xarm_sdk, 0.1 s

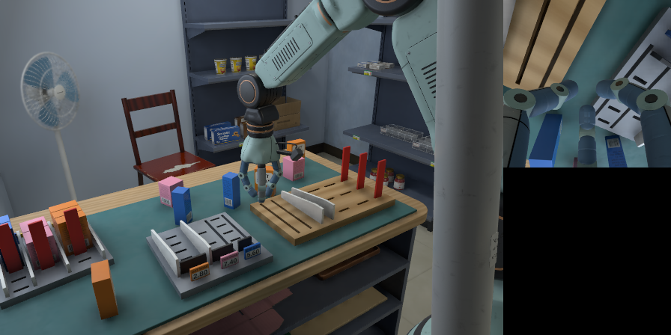R 442 76 970, 0 1 -100, 6 100 1, 22, tips 0 -19 147, 17 10 147, -16 10 146. Base. Camera -195 536 1378, 76 -52 -40, -57 -82 -3
arm.set_servo_cartesian([441.5, 76.1, 969.9, 179.7, 0.1, 176.7])
arm.set_gripper_position(132)
arm.move_thumb(0.0, -19.1, 146.8)
arm.move_index(16.6, 9.5, 146.6)
arm.move_middle(-16.3, 9.5, 146.2)
base.move(0.0, 0.0, 0.0)

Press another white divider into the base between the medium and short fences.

arm.set_servo_cartesian([436.9, 24.6, 966.9, 180.1, 0.0, 176.7])
arm.set_gripper_position(133)
arm.move_index(16.6, 10.0, 146.3)
arm.move_middle(-16.3, 10.1, 145.9)
base.move(-0.1, 0.0, 0.0)
